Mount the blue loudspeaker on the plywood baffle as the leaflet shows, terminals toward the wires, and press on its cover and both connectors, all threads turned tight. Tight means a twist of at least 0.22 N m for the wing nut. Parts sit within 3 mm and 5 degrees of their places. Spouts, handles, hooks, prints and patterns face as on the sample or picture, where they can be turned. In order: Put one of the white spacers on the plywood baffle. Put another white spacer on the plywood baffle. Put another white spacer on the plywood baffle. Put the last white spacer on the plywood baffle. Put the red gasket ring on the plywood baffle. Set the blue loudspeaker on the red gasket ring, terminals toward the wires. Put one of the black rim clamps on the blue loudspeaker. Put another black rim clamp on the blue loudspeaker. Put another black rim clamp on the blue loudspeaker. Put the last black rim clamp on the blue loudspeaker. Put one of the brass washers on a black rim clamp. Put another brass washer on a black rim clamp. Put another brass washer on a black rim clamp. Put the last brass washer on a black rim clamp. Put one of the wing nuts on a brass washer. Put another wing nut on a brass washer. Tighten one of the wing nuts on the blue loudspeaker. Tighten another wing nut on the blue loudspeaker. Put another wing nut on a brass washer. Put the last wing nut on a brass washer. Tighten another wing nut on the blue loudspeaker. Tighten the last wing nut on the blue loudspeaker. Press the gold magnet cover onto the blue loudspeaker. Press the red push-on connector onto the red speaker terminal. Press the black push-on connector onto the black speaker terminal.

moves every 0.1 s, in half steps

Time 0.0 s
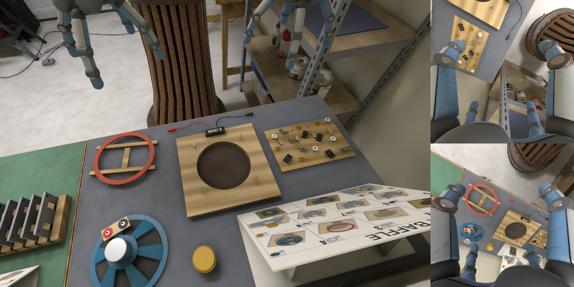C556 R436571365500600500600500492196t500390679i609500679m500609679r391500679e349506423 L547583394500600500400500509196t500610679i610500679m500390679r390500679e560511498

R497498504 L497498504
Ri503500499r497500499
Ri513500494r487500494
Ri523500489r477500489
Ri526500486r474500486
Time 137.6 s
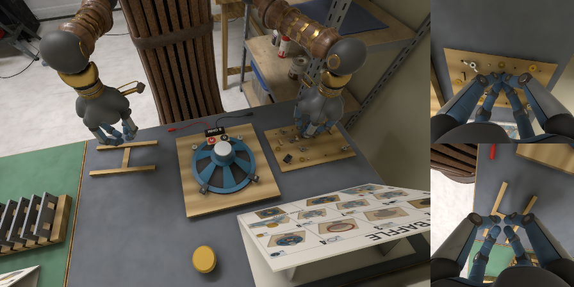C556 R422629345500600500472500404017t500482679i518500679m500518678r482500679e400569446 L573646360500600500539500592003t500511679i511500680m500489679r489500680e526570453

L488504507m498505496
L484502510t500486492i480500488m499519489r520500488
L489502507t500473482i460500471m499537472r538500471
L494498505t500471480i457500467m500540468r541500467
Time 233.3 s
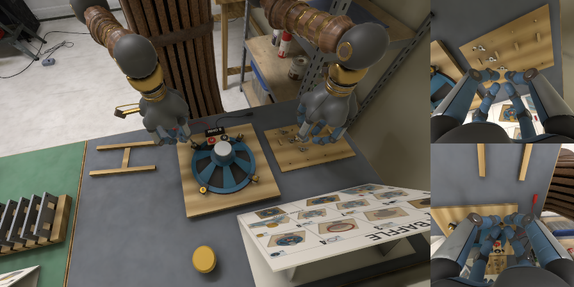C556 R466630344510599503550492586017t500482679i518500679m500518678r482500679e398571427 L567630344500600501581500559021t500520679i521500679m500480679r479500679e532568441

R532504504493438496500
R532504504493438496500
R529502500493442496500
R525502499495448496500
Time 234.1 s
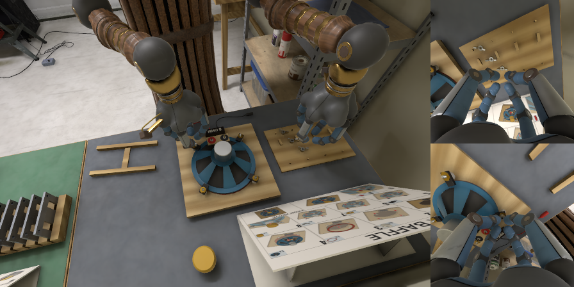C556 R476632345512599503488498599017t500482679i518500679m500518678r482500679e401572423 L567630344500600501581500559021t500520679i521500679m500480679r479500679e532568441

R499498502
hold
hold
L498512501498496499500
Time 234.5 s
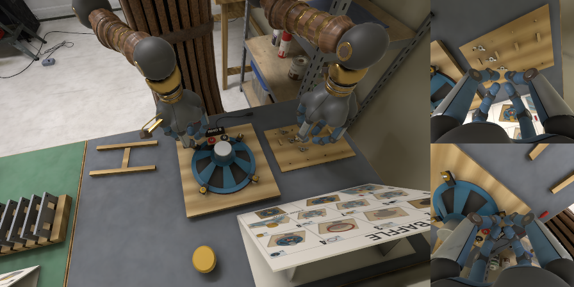C556 R476632345512599503489498599017t500482679i518500679m500518678r482500679e401572423 L567630344500600500581500559021t500520679i521500679m500480679r479500679e532568441

L498530501498490499500
L499546502500484500500
L499554502500482500500
L499550502500486500500
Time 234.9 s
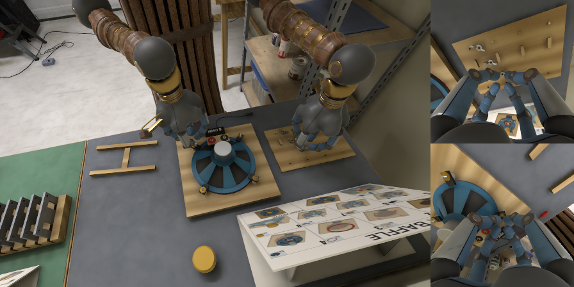C556 R476632345512599503489498599017t500482679i518500679m500518678r482500679e401572423 L567641344500600501573500568021t500520679i521500679m500480679r479500679e531568442

L499540502
L499532502498498499500
L497526503
L498516501
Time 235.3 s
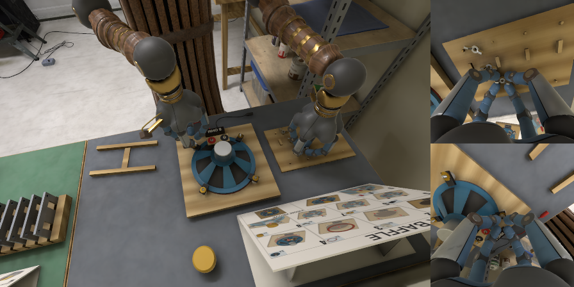C556 R476632345512599503489498599017t500482679i518500679m500518678r482500679e401572423 L567648344500600500572500570021t500520679i521500679m500480679r479500679e531568441

hold
Lm500499500
Lt500496500i496500500m500504500r504500500
Li495500500m500505500
Lt500495500r505500500
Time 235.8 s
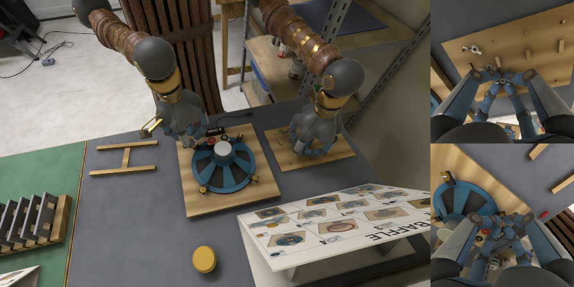C556 R476632345512599503489498599017t500482679i518500679m500518678r482500679e401572423 L567648344500600500572500570016t500518679i518500679m500483679r482500679e531568441

Lt500495500i495500500m500505500r505500500
Lt500495500i495500500m500504500r505500500
Lt500499499i497500498m500503498r503500498
Lt500496496i494500495m499507495r507500495
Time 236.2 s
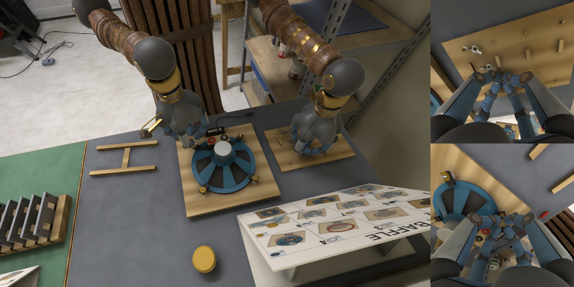C556 R476632345512599503489498599017t500482679i518500679m500518678r482500679e401572423 L567648344500600500572500570011t500515680i515500680m500485680r484500680e531568441

hold
Lt500496498i495500497r506500497
Lm500506497r505500497
hold
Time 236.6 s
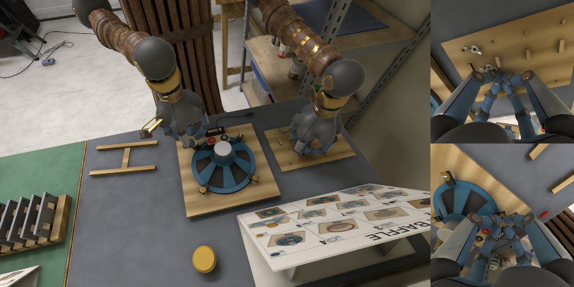C556 R476632345512599503489498599017t500482679i518500679m500518678r482500679e401572423 L567648344500600500572500570009t500514678i515500678m500486678r485500678e531568441

hold
L496480501500494500500
L492462498500488500500
L482462490500470500500
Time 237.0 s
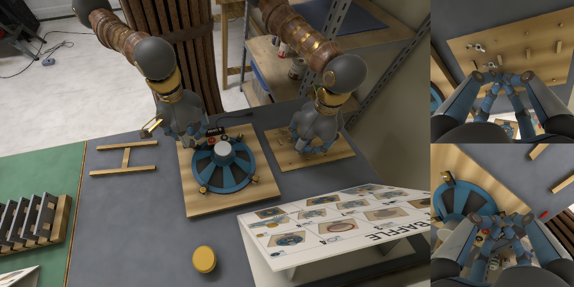C556 R476632345512599503489498599017t500482679i518500679m500518678r482500679e401572423 L566644344500600500569500573010t500515678i515500678m500486678r485500678e531568442

L472470483500452500500
L467476477500442500500
L463480476500436500500
L461484476500434500500i496499498r505501498
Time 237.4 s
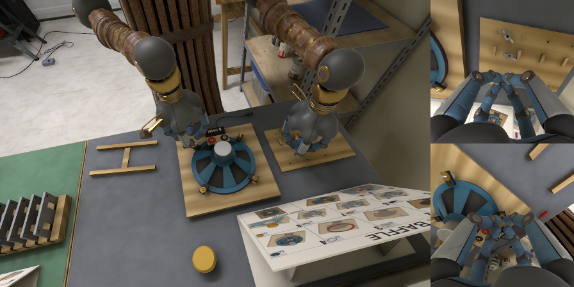C556 R476632345512599503489498599017t500482679i518500679m500518678r482500679e401572423 L559639339500600500532500595010t500515678i515500678m500486678r485500678e530567439

L461484476499434502500
L463484476499436502500
L463484476500436500500
L461484476500434500500
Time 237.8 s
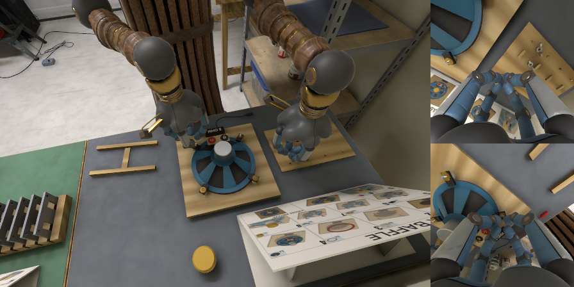C556 R476632345512599503489498599017t500482679i518500679m500518678r482500679e401572423 L551636333500600500482500598010t500515678i515500678m500486678r485500678e528566435

L461484476499434502500
L463486476499434502500
L463488476500434500500
L461490476500434500500
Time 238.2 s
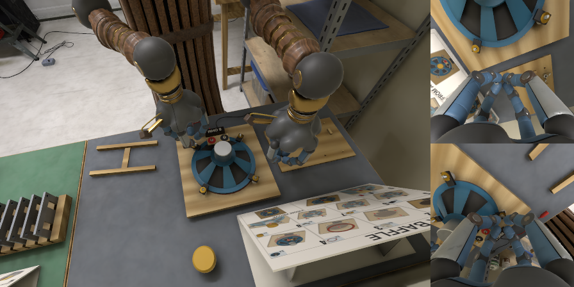C556 R476632345512599503489498599017t500482679i518500679m500518678r482500679e401572423 L542633327500600501436499576010t500515678i515500678m500486678r485500678e526565430

L461488476498434499500
L463490478498434499500
L463492478499434502500
L461492476499434502500
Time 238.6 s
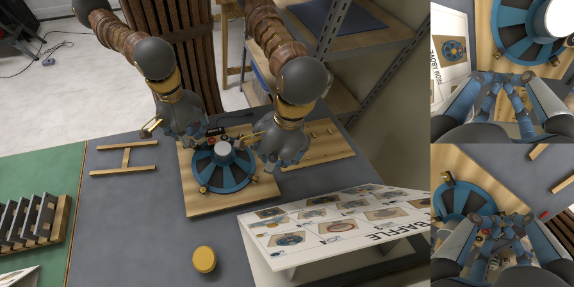C556 R476632345512599503489498599017t500482679i518500679m500518678r482500679e401572423 L534631322500600500406500535010t500515678i515500678m500486678r485500678e523563425

L463490476498436499500
L467494479500440500500
L470494481500448500500
L479498487498462499500
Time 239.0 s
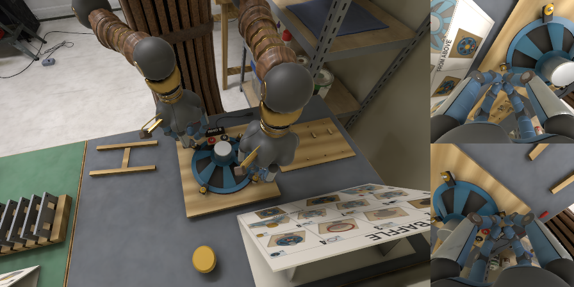C556 R476632345512599503489498599017t500482679i518500679m500518678r482500679e401572423 L526630316500600500401500489010t500515678i515500678m500486678r485500678e519561420

L485500493498474499500t500496497i496498498m501506497
hold
hold
L501498502499500502500
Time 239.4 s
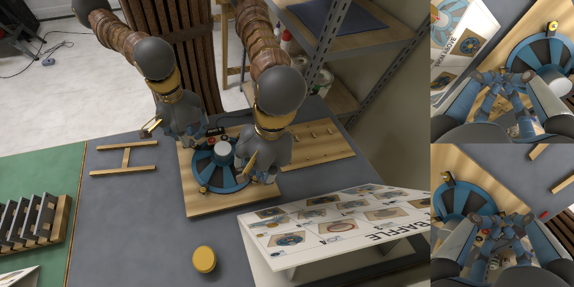C556 R476632345512599503489498599017t500482679i518500679m500518678r482500679e401572423 L524630315500600500403500478010t500514678i515500678m500486678r485500678e518560420

hold
L499500502500500500500
hold
hold
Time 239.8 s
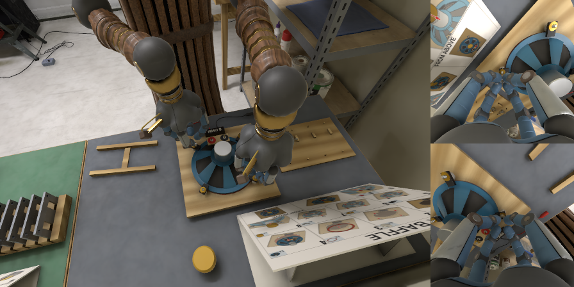C556 R476632345512599503489498599017t500482679i518500679m500518678r482500679e401572423 L524631315500600500403500477009t500514678i515500678m500486678r485500678e518560419

hold
L501500502
L501504502
L499508504
L499510504
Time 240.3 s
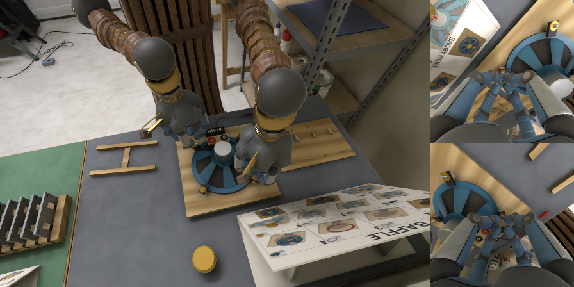C556 R476632345512599503489498599017t500482679i518500679m500518678r482500679e401572423 L524632315500600500403500477009t500514678i515500678m500486678r485500678e518560419

L501510502
L501508502
L499508502
L499510502
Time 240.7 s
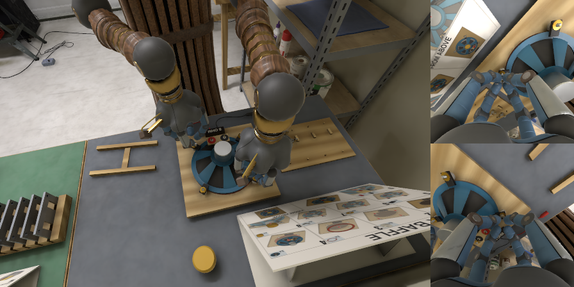C556 R476632345512599503489498599017t500482679i518500679m500518678r482500679e401572423 L524634315500600500403500477009t500514678i515500678m500486678r485500678e518560419

L501510502t500497499i497499499r506500497
L501510502
L499510502
L499508502
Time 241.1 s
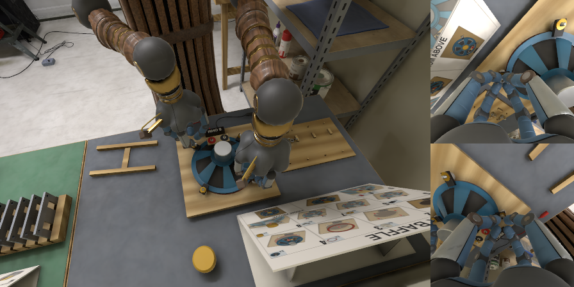C556 R476632345512599503489498599017t500482679i518500679m500518678r482500679e401572423 L524637315500600500403500477010t500515678i515500678m501485678r485500678e518560419

L499508502
L501508502
L501504502
Li495498498r505500497
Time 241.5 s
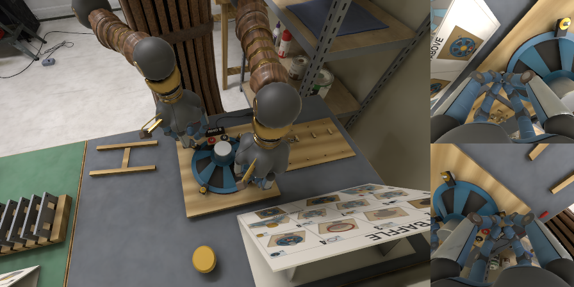C556 R476632345512599503489498599017t500482679i518500679m500518678r482500679e401572423 L525639315500600500403500477009t500514678i515500678m501485678r486500678e518560419

hold
hold
R502522501 L499500502500542500500t500488493i483499490m500518489r517501490
R504544499501504498500 L499500502500584500500t500477484i467499475m500535474r533501476
R504534501504536499500 L501500502500594500500t500467473i454500458m501548456r546501458
